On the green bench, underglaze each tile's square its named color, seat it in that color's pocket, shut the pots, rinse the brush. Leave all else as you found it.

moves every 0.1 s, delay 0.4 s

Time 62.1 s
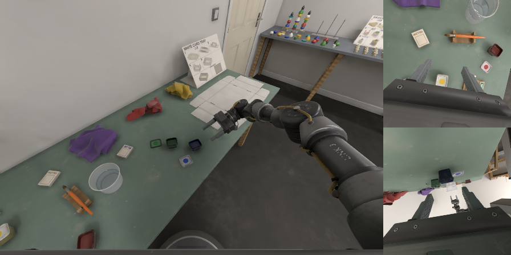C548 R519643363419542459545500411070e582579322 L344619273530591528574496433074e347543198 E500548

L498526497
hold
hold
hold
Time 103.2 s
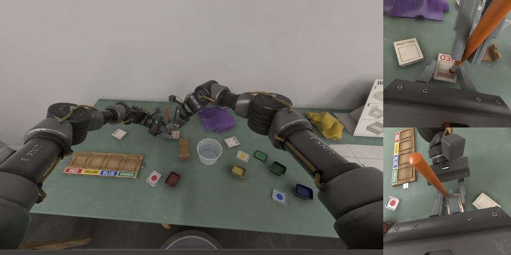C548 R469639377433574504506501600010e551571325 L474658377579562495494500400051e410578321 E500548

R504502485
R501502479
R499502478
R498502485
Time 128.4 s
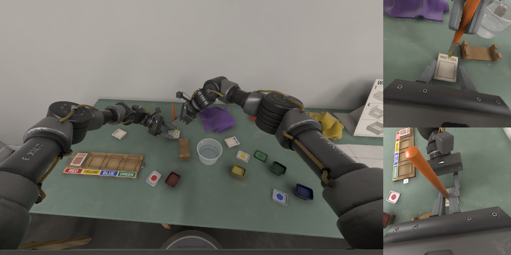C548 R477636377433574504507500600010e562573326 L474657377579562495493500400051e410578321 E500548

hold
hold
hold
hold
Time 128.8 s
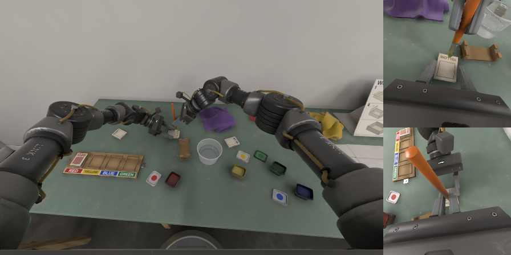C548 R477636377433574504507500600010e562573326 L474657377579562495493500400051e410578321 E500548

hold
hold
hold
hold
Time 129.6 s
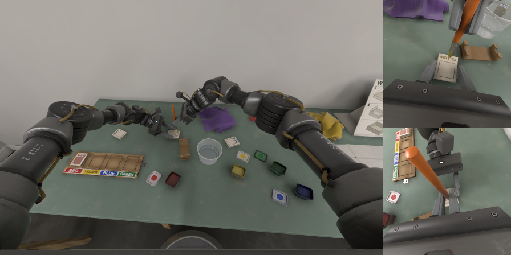C548 R477636377433574504507500600010e562573326 L474657377579562495493500400051e410578321 E500548

R490503505
R480506509
R475508511
R479507511
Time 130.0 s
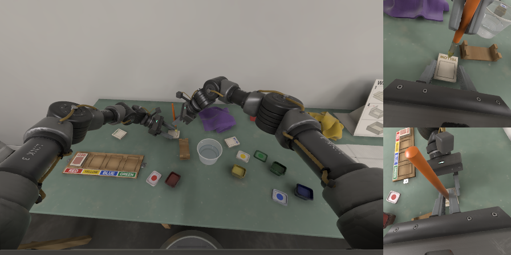C548 R477636377433574504507500600010e562573326 L474657377579562495493500400051e410578321 E500548

R488506507
R496505502
R500505493
R500502485
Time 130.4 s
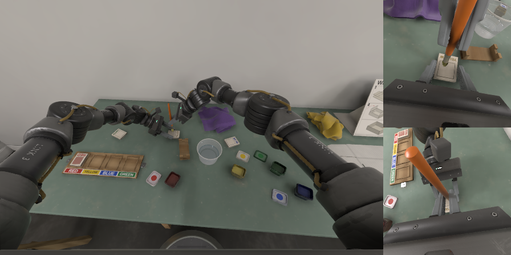C548 R469638380433574504506500600010e545571324 L474657377579562495493500400051e410578321 E500548

R499502478
R499502477
R499502484
R500502494
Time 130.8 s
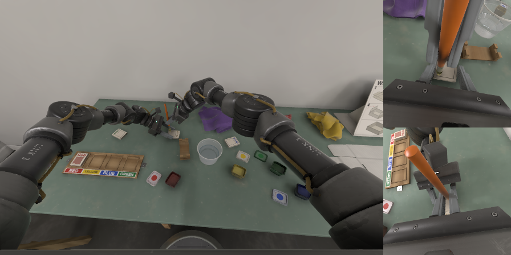C548 R467640380433574505507499600010e547573324 L474657377579562495493500400051e410578321 E500548

R501502506
R501502515
R502503522
R502502522
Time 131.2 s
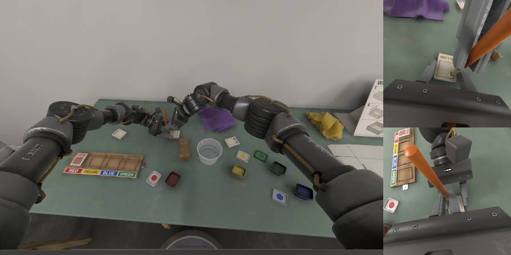C548 R467640373433574505507499600010e554576324 L474657377578562495493500400051e410578321 E500548

R502502516
R500502506
R500502494
R500502485
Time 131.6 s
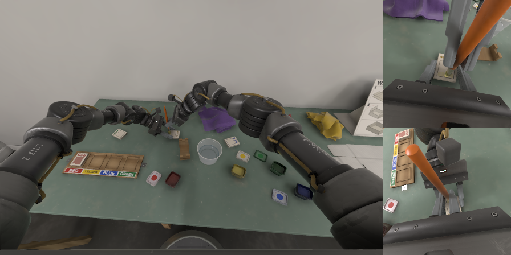C548 R467640379432573503506501600010e543572323 L474657377578562495493500400051e410578321 E500548

R500502479
R500502478
R503502485
R507502494
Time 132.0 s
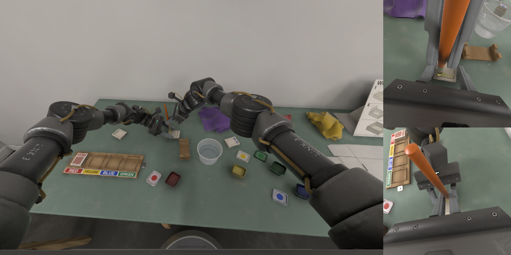C548 R467640380433574505507499600010e547573324 L474657377579562495493500400051e410578321 E500548

R507502499
hold
hold
hold
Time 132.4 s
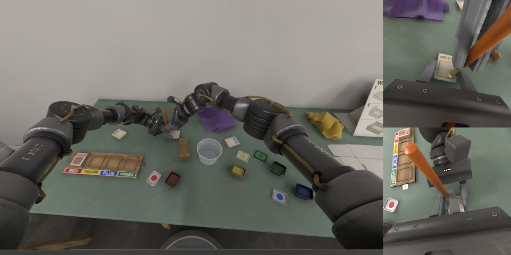C548 R468640374432573505507499600010e556577324 L474657377578562495493500400051e410578321 E500548

R502502507
R502503515
R503503521
R502503521
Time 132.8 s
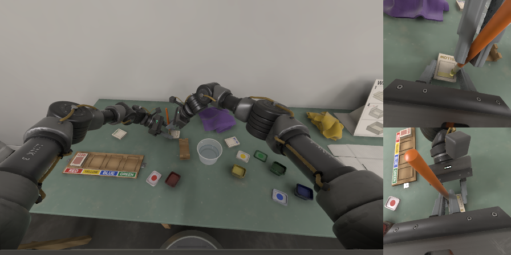C548 R469640374432573505506500600010e556577324 L474657377578562495493500400051e410578321 E500548

R502502515
R501503507
R500503494
R500503485
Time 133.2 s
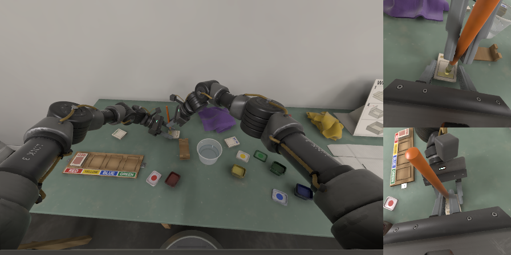C548 R469640379432573503506501600010e545573324 L474657377578562495493500400051e410578321 E500548

R500503478
R499502477
R499502484
R499502494
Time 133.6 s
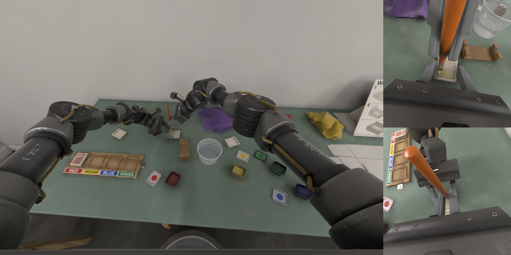C548 R469640380433574505507499600010e549575324 L474657377578562495493500400051e410578321 E500548

R501502506
R501502515
R502503522
R502503522
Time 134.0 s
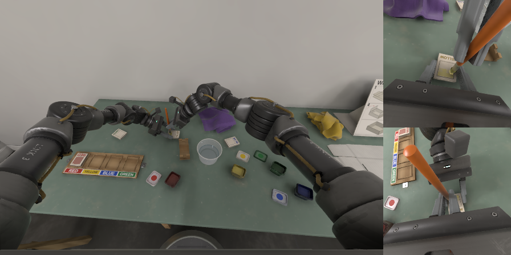C548 R469640373433574505507499600010e556578324 L474657377579562495493500400051e410578321 E500548

R506502514
R508502504
R507502493
R504503486
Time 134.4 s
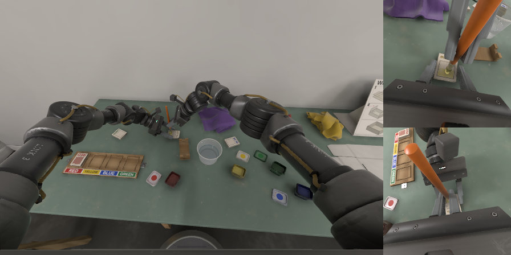C548 R469640379432573503506501600010e545573323 L474657377578562495493500400051e410578321 E500548

R501502480
R499502478
R499502484
R500502494
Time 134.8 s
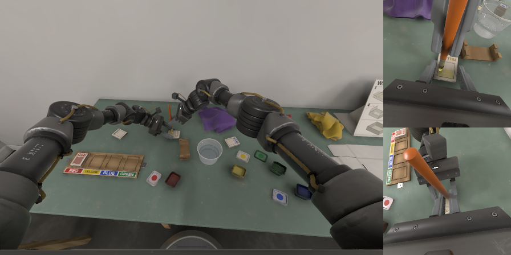C548 R471640379432574505507499600010e552576324 L474657377579562495493500400051e410578321 E500548

R501502506
R501502515
R502503522
R502502522
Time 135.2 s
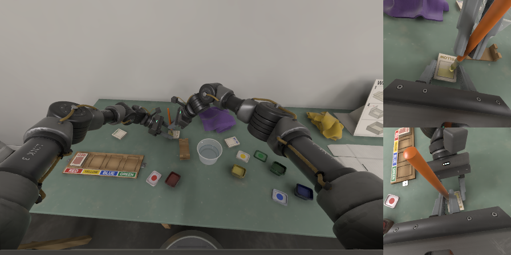C548 R471640373432574505507499600010e558580324 L474657377579562495493500400051e410578321 E500548

R502502516
R500502506
R500503495
R499502485
